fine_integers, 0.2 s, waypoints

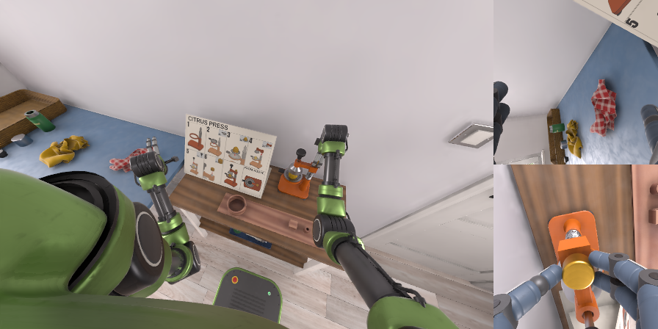R 707 -151 270, -5 1 -100, -99 14 5, 26, tips 0 -21 145, 12 21 147, -12 22 147. L 461 566 340, 70 63 -34, -26 -23 -94, 126, tips 0 75 145, 12 -74 147, -12 -74 147. Base. Camera 105 24 911, 59 19 -79, 31 -95 0
70672,-15057,27009,20363,-23498,-586,2611,0,-2130,14501,1152,2138,14686,-1152,2245,14673,46066,56647,33969,-17925,7960,-5551,12610,0,7518,14543,1151,-7408,14653,-1152,-7408,14653,0,0,0

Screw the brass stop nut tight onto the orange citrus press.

70656,-15030,26896,20359,-23491,-603,3461,0,-2781,14501,1151,2792,14687,-1151,2846,14672,46067,56653,33977,-17918,7960,-5548,12610,0,7519,14542,1151,-7410,14652,-1152,-7410,14652,-8,3,2
